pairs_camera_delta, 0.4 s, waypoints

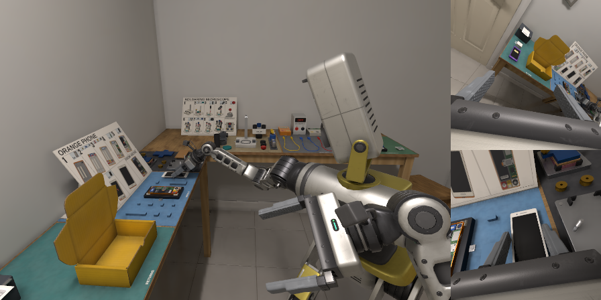R -242 108 1231, -79 55 28, 9 -35 93, 58. L 74 157 408, -88 34 35, 0 -71 70, 110. Camera 1322, -2 -94 -34

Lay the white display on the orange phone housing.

R: position x=-1 y=-8 z=-8 grip=-3 | L: position x=+0 y=+0 z=+0
